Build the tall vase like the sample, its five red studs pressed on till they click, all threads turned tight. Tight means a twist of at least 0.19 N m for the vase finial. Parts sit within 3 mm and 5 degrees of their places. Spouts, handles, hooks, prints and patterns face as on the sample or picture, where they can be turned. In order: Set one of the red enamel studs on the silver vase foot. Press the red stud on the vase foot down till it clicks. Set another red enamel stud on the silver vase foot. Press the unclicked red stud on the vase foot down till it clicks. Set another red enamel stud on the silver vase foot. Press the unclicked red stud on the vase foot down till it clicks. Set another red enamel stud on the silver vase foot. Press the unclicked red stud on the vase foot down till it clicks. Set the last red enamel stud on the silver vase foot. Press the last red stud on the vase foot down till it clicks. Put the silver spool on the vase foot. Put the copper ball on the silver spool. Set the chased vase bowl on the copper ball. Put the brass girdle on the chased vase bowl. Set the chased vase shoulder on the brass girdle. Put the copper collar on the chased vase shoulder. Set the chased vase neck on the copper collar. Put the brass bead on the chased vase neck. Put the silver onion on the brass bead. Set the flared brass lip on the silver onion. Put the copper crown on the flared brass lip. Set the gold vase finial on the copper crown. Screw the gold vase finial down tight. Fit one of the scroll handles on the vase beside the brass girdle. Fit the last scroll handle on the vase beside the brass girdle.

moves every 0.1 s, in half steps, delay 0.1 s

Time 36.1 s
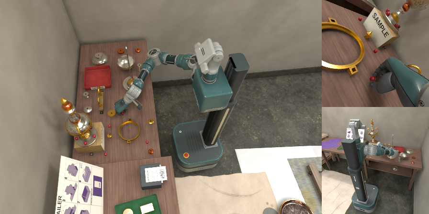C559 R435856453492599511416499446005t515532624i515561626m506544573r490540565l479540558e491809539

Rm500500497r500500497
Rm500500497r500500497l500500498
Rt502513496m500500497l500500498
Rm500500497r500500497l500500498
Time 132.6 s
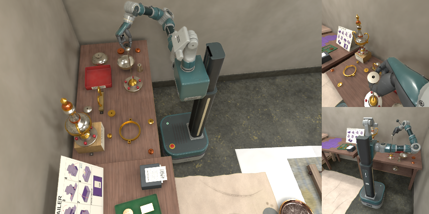C559 R448766517525583450411499454012t515527624i515563625m507545563r490543556l478541551e511774598

R504592500500500500500
R504594500
R504594502e540506506
R504594502e534506506
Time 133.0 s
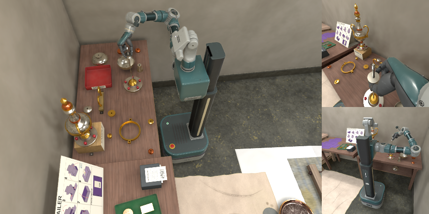C559 R448783517526582449411499454012t515527624i515563625m507545563r490543556l478541551e519775599

R502594502e528504504
R504596502
R504596502
R504596502
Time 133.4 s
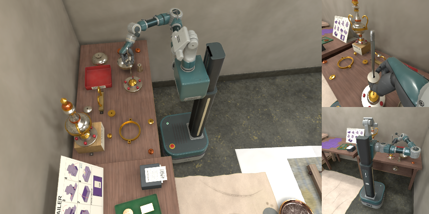C559 R448806517526582449411499453012t515528624i515564626m507545563r490543556l478541551e525775600

R504596502
R504596502
R504594502
R504590502
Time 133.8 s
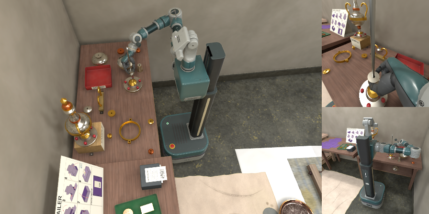C559 R448826517526582449412499453012t515528624i515563626m507545563r490543556l478541551e524775599

R504576502
R504560502
R504540502
R502526500
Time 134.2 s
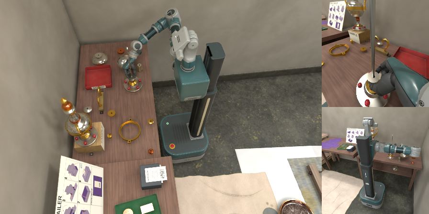C559 R449840517526582449412499453012t515528624i515563626m507545563r490543556l478541551e520776599

R502514500
hold
hold
hold
